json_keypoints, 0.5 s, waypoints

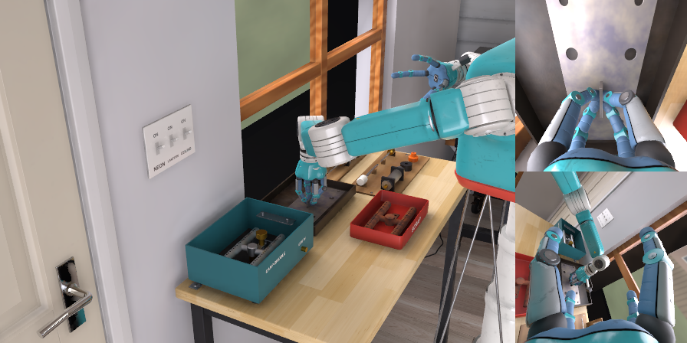R 341 -11 349, 34 94 -7, 94 -33 9, 126, tips 0 -73 123, 72 0 123, 0 72 123, -72 0 123. L 525 181 30, -1 0 -100, -55 -83 0, 2, tips 0 7 122, 8 0 123, 0 -8 122, -8 0 122. Base. Camera -396 1367 824, 62 -66 -42, -74 -67 -4
{"right": {"points": [300.7, -123.6, 357.6, 272.8, 13.3, 342.5, 410.0, -35.3, 355.8], "thumb": [0.0, -72.6, 123.2], "index": [72.4, 0.0, 123.3], "middle": [0.0, 72.4, 123.3], "ring": [-72.4, 0.0, 123.3]}, "left": {"points": [525.8, 181.3, 149.7, 519.2, 172.4, 29.7, 531.2, 190.5, 29.7], "thumb": [0.0, 7.2, 121.9], "index": [7.8, 0.0, 122.6], "middle": [0.0, -7.9, 122.2], "ring": [-8.2, 0.0, 122.4]}, "base": [0.0, 0.0, 0.000]}

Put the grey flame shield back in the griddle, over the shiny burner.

{"right": {"points": [300.6, -122.9, 357.5, 272.7, 14.0, 342.5, 409.9, -34.6, 355.9]}, "left": {"points": [519.2, 188.7, 209.7, 512.8, 180.6, 89.7, 524.0, 197.1, 89.7], "thumb": [0.0, -25.1, 90.6], "index": [-32.9, 0.0, 70.8], "middle": [0.0, 33.8, 70.4], "ring": [33.3, 0.0, 69.8]}, "base": [0.6, 0.0, 0.000]}
